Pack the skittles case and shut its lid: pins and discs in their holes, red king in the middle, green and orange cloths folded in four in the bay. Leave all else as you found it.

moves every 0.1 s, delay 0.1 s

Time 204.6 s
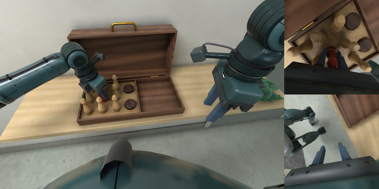C548 R545573299491600502520500598042e619547290 L458608343513598517580500440030e397563284 E492548

L500505500
L500502500500500500510
hold
hold
hold
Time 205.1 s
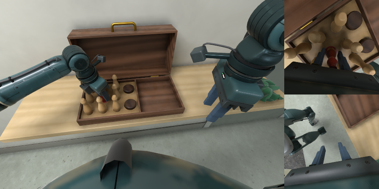C548 R545573299491600502520500598042e619547290 L458609343513598517580500440040e397564284 E492548

hold
hold
L500494500
L500487500
L500479500
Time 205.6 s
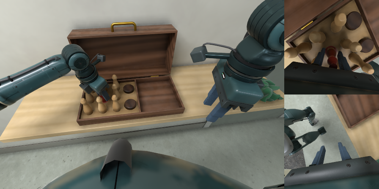C548 R545573299491600502520500598042e619547290 L458607343513598517580500440040e397563284 E492548

L500474500
L500472499
L500472500
L500471500e501485505
L500472500e501483505
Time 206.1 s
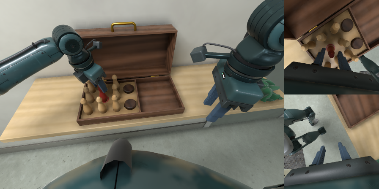C548 R545573299491600502520500598042e619547290 L458592343513598517580500440040e397556286 E492548

L499473497
L498475492499498501500
L495477482498493501500
L493479472497489502500
L490482466497487502500e487488491
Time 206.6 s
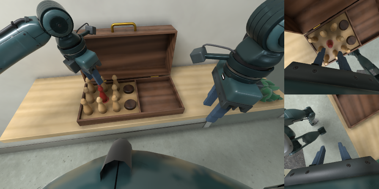C548 R545574299491600502520500598042e619547289 L456580336510598516585500447040e394551286 E492548

L491483466497487502500e484481489
L492486471497489502500e486477490
L494490479498492501500e489479491
L497495489e493488494
L499498496499499500500
